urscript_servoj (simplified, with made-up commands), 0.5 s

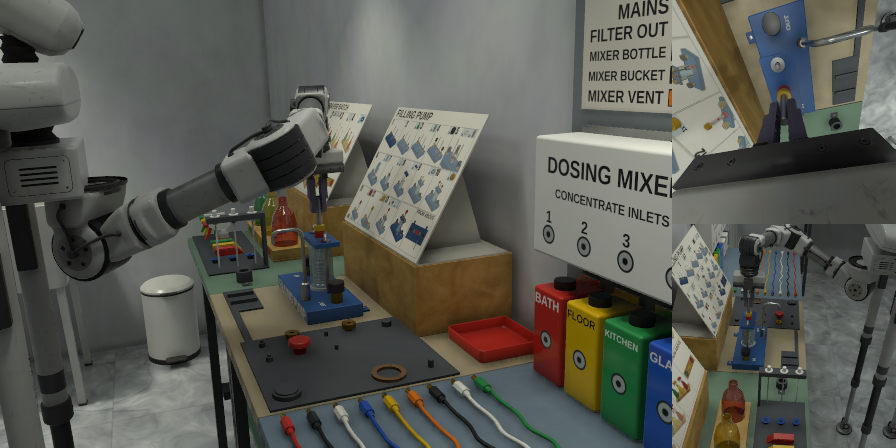R joints 31 111 -77 98 -67 99 -18, 688 180 208, 0 0 -100, -100 1 0, 11. Torso joints 550. Base. Camera 315 -1135 485, 29 93 -23, 95 -31 -5
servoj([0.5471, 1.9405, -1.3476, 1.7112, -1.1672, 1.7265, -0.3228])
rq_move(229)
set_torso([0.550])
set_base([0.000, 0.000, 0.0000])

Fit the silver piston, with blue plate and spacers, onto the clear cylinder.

servoj([0.5527, 1.9132, -1.3759, 1.7449, -1.1950, 1.6937, -0.3110])
rq_move(254)
